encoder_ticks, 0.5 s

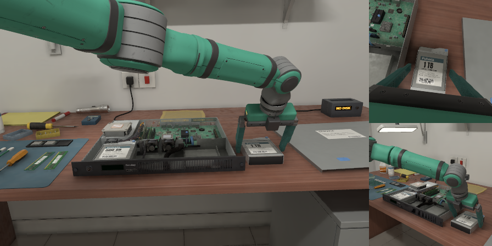R joints 71 75 93 38 125 67 -74, 157 -863 788, 33 -33 -88, -71 -71 0, 128. Camera -231 -126 1126, 67 -68 -30, -72 -69 -3
2854,2901,3105,2483,3467,2808,1202,128

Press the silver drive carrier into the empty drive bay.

2854,2901,3105,2483,3467,2807,1202,90
